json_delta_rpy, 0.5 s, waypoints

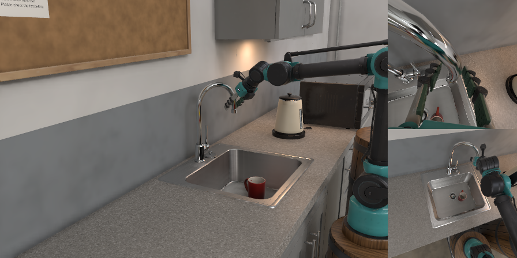R 66 -691 412, -32 -66 -68, -90 43 0, 49. Camera 1576 58 782, -81 -52 -28, -53 85 -3

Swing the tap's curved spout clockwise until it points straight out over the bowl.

{"arm": {"position": {"x": 0.7, "y": 0.4, "z": 0.3}, "rotation": {"roll": -0.4, "pitch": 0.0, "yaw": 0.0}, "grip": 0.13}}
